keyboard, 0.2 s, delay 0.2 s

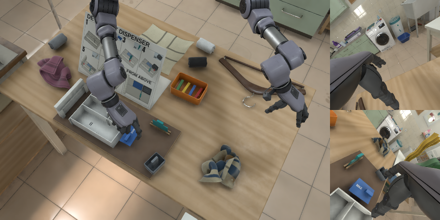R -149 1037 519, -12 97 -21, 87 0 -49, 95, tips 15 -9 124, 25 100 126, 5 103 125, -11 40 66, -27 38 60. L 433 955 528, -3 100 -5, -91 -1 42, 96, tips 15 12 123, 26 -105 124, 5 -106 125, -16 -106 122, -40 -102 103. Base. Camera 1179, 0 86 50, 100 0 0

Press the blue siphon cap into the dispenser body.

R> f12 x28 thumb 0 7 0 index 0 -3 0 middle 0 -7 0
